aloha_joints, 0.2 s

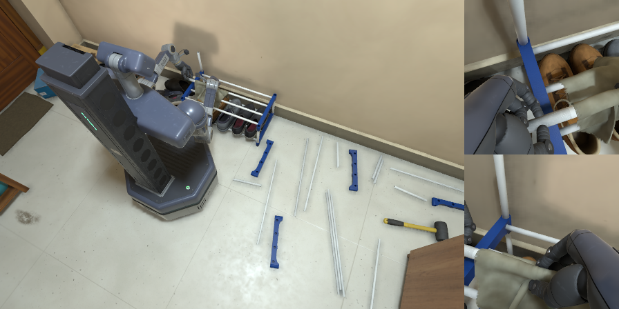R joints -28 28 9 68 10 -51 24, 578 68 264, 0 50 -87, 100 2 1, 0, tips 17 39 124, 21 57 126, 5 47 126, -13 47 122, -28 49 109. L joints 17 49 -15 43 33 -89 11, 572 204 262, -51 -47 -72, -81 -3 59, 2, tips 18 -35 106, 19 -59 108, 6 -45 63, -10 -43 55, -22 -42 51. Torso joints 41. Base. Camera -406 -697 1586, 40 26 -88, 46 -89 -5
[0.304, 0.852, -0.265, 0.755, 0.575, -1.551, 0.195, 0.02, 0.018, -0.035, 0.106, 0.019, -0.059, 0.108, 0.006, -0.045, 0.063, -0.010, -0.043, 0.055, -0.022, -0.042, 0.051, -0.492, 0.480, 0.155, 1.195, 0.167, -0.884, 0.427, 0.00, 0.017, 0.039, 0.124, 0.021, 0.057, 0.126, 0.005, 0.047, 0.126, -0.013, 0.047, 0.122, -0.028, 0.049, 0.109, 0.041, 0.000, 0.000, 0.000]

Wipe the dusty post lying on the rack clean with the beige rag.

[0.312, 0.857, -0.263, 0.746, 0.573, -1.552, 0.186, 0.00, 0.020, -0.053, 0.096, 0.022, -0.041, 0.095, 0.006, -0.045, 0.063, -0.011, -0.044, 0.055, -0.022, -0.042, 0.051, -0.488, 0.479, 0.157, 1.198, 0.168, -0.886, 0.423, 0.00, 0.016, 0.051, 0.121, 0.020, 0.047, 0.123, 0.004, 0.045, 0.124, -0.012, 0.048, 0.122, -0.028, 0.050, 0.109, 0.041, 0.000, 0.000, 0.000]
